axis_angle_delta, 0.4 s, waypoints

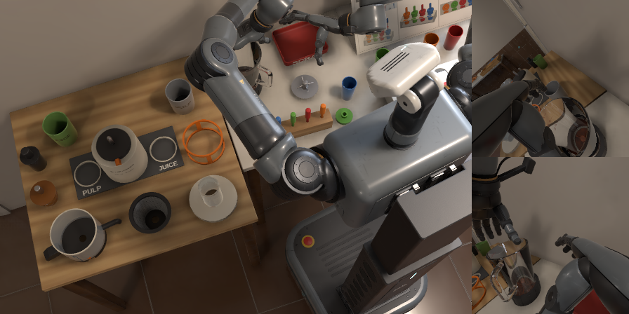R 536 -44 170, -8 77 -64, 97 19 12, 96, tips 17 -36 107, 32 130 106, 6 131 108, -20 131 104. L 574 121 219, 0 -1 -100, -19 -98 1, 96, tips 17 32 109, 31 -125 111, 6 -127 112, -20 -126 108. Base. Camera -264 427 1629, 36 -10 -93, -44 -89 -8

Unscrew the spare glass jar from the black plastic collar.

right position: 0.0 0.0 0.0; thumb: 0.0 -0.1 -0.1; index: -0.1 0.0 0.0; middle: 0.0 0.0 0.0; ring: 0.0 0.0 0.0
left position: 0.5 0.2 -2.5; thumb: 0.0 0.1 0.0; index: 0.0 0.0 0.0; middle: 0.0 0.0 0.0; ring: 0.0 0.0 0.0
base: 0.0 0.0 0.0
